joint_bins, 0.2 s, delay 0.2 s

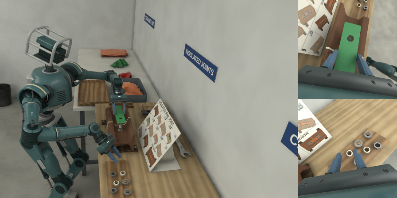R joints 84 60 -96 107 -140 58 72, 584 -306 112, 72 -10 -69, -14 -99 -1, 36. L joints 73 43 -67 112 -98 70 2, 470 65 175, 25 -52 -82, -90 -44 1, 57. Torso joints 394. Base. Camera 890 -1323 1018, -15 88 -45, 97 21 9

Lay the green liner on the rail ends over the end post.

128 128 128 128 128 128 128 84 126 127 127 127 126 126 127 105 128 128 128 128
